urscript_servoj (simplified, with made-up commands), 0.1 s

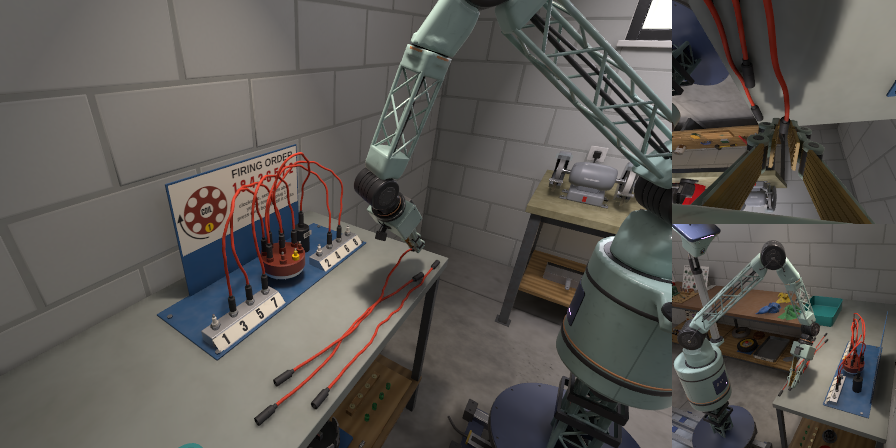R joints -28 48 116 -41 52 -9, 596 98 81, -11 -65 -75, 96 -26 8, 15. Torso joints 143. Base. Camera 248 1042 661, 51 -73 -47, -81 -58 2
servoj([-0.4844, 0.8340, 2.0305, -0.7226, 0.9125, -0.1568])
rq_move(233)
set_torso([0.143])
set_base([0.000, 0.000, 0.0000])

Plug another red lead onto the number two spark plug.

servoj([-0.4006, 0.7560, 2.0301, -0.6277, 0.8153, -0.1632])
rq_move(255)
set_base([0.000, 0.000, -0.0001])
